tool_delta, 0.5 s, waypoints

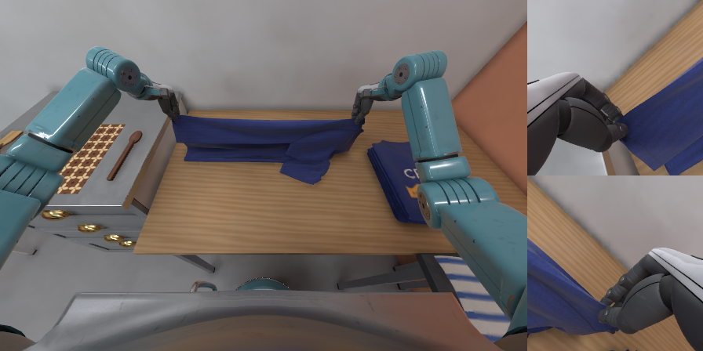R 311 372 500, 0 100 0, 1 0 100, 1, tips 15 32 125, 21 48 125, 3 48 125. L -302 373 502, -1 100 -1, 0 -1 -100, 0, tips 17 -46 122, 21 -58 126, 3 -50 123. Base. Head 0 55. Camera 1361, 0 82 57, 100 0 0

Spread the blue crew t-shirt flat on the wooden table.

R500471527501500500499t505539481i497475486m503487493 L500527527500500500500t503474486i499527487m502508496
